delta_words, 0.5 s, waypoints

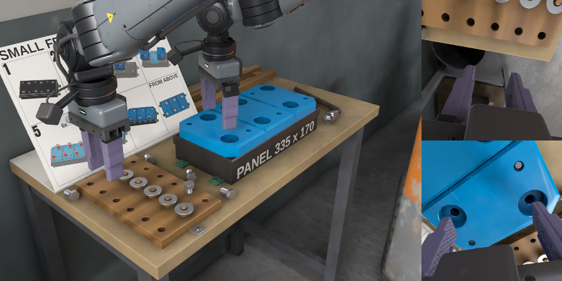R 11 413 865, 0 100 0, 40 0 -92, 94. L -179 398 638, 0 100 0, 74 0 -68, 41. Base. Camera 511, -1 48 88, 100 1 0

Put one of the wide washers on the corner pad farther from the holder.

R right 3 away 2 L right 3 down 1 away 2 tipaway 0 B469405501
